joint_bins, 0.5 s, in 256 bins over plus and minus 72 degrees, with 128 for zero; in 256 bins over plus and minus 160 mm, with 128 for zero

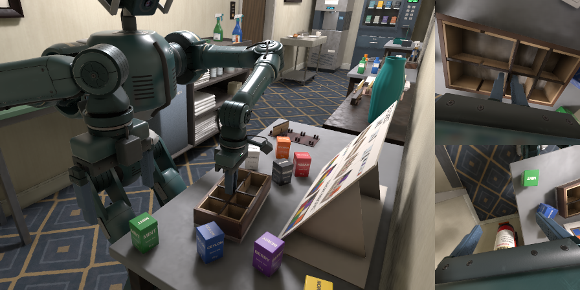R joints 125 76 -111 113 -78 99 -144, 382 -367 220, 1 0 -100, 0 100 0, 110. L joints 97 6 -108 93 -84 72 92, 405 -39 63, 0 0 -100, 13 -99 0, 15. Torso joints 354. Base. Camera 732 -622 516, -48 76 -44, 84 55 2

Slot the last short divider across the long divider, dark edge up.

128 128 128 128 128 128 128 255 137 154 128 153 129 130 138 51 128 128 128 128
